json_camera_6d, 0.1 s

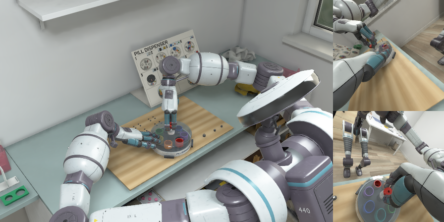R 21 55 1650, 0 80 60, -11 59 -80, 22, tips 21 35 153, 34 75 155, 9 79 154. L -139 188 1591, 2 79 62, -82 37 -44, 36, tips 72 -128 92, 37 -177 119, 6 -192 123. Base. Camera 1147, 0 -80 -59
{"right": {"position": [0.021, 0.055, 1.650], "rotation": [0.993, 0.065, -0.094, -0.114, 0.594, -0.796], "gripper": 0.022, "thumb": [0.021, 0.035, 0.153], "index": [0.034, 0.075, 0.155], "middle": [0.009, 0.079, 0.154]}, "left": {"position": [-0.139, 0.188, 1.591], "rotation": [0.574, 0.495, -0.652, -0.819, 0.366, -0.443], "gripper": 0.036, "thumb": [0.072, -0.128, 0.092], "index": [0.037, -0.177, 0.119], "middle": [0.006, -0.192, 0.123]}, "base": [0.000, 0.000, 0.000]}

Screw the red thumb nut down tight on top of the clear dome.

{"right": {"position": [0.021, 0.057, 1.651], "rotation": [0.993, 0.065, -0.094, -0.114, 0.594, -0.796], "gripper": 0.007, "thumb": [0.024, 0.047, 0.150], "index": [0.032, 0.067, 0.152], "middle": [0.008, 0.075, 0.153]}, "left": {"position": [-0.140, 0.194, 1.594], "rotation": [0.571, 0.492, -0.657, -0.821, 0.338, -0.461], "gripper": 0.022, "thumb": [0.072, -0.128, 0.092], "index": [0.038, -0.177, 0.120], "middle": [0.007, -0.181, 0.135]}, "base": [0.000, 0.000, 0.000]}
